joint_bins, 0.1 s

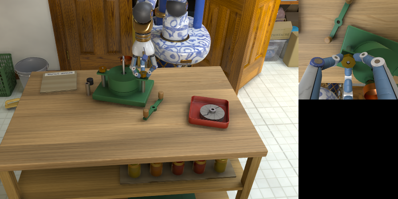R joints 25 31 1 90 0 59 95, 517 -206 123, 1 1 -100, -50 -87 -2, 26, tips 0 -21 146, 19 11 146, -18 10 146. Torso joints 523. Base. Camera 1572 -287 761, -80 8 -59, 9 100 2

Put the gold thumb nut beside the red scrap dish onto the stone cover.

121 128 119 128 132 128 161 20 128 121 132 134 133 133 121 133 133 128 128 128 128
